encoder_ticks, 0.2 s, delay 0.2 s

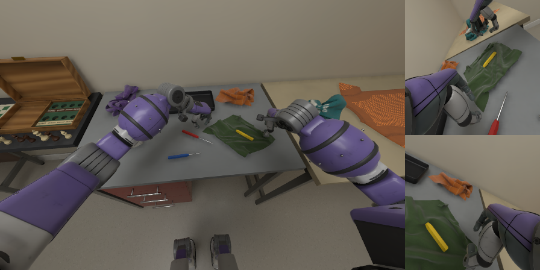R joints 34 51 -23 119 20 -82 60, 471 -303 887, 2 -1 -100, 92 -40 3, 18, tips 16 23 106, 17 69 108, 6 44 74, -10 40 66. L joints 68 15 -51 79 58 -66 -24, 534 -39 866, 0 0 -100, -39 92 0, 15, tips 15 -24 124, 16 -65 124, 6 -43 73, -10 -40 65. Torso joints 465. Base. Head -5 55. Camera 142 -6 1342, 57 -5 -82, -9 -100 0
2437,2627,1784,3400,2272,1113,2725,18,16,23,106,17,69,108,6,44,74,-10,40,66,2821,2216,1466,2943,2704,1299,1772,15,15,-24,124,16,-65,124,6,-43,73,-10,-40,65,465,0,0,2048,1992,2673

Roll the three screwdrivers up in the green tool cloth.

2479,2579,1746,3385,2235,1046,2772,15,17,23,106,17,68,108,6,43,74,-10,41,66,2842,2192,1460,2882,2759,1293,1667,15,15,-25,124,16,-69,125,6,-43,74,-10,-40,66,465,0,0,2048,1992,2673
